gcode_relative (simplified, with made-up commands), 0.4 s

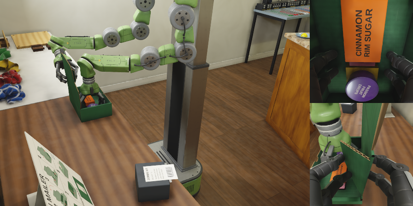R 555 -100 155, -1 87 -50, 100 1 1, 37, tips 19 -37 147, 18 16 147, -18 16 147, -18 -27 147. L 476 10 17, 0 0 -100, -100 1 0, 88, tips 19 52 147, 18 -52 146, -18 -52 146, -18 53 146. Base. Camera 798 1304 800, -41 -76 -50, -89 46 3

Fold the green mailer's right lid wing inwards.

T1 G91 G1 X-1.7 Y0.7 Z-0.9 A0.0 B0.0 C0.0 S34.1
T1 M100 (index) 0.0 0.6 -0.6
T1 M100 (middle) 0.0 -5.8 0.1
T2 G91 G1 X0.0 Y0.0 Z0.0 A0.0 B0.0 C0.0 S98.0
T2 M100 (index) 0.0 -1.3 0.9
T2 M100 (middle) 0.0 0.8 0.9
T2 M100 (ring) 0.0 -1.0 0.9
